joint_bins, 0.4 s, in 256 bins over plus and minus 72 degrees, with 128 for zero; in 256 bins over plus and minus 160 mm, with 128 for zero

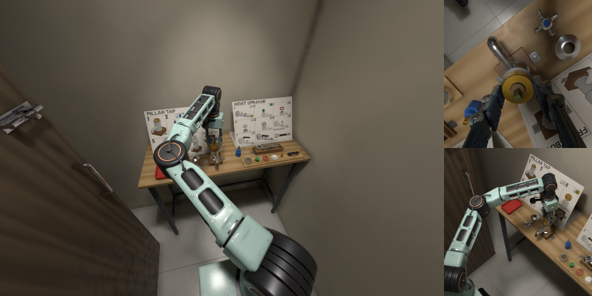R joints -39 83 -98 72 -94 -100 166, 634 32 138, 0 0 -100, 35 94 0, 47. Torso joints 370. Base. Camera 2 118 673, 73 -15 -67, -20 -98 0

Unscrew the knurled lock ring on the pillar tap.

128 127 129 128 127 129 56 70 128 128 128 128
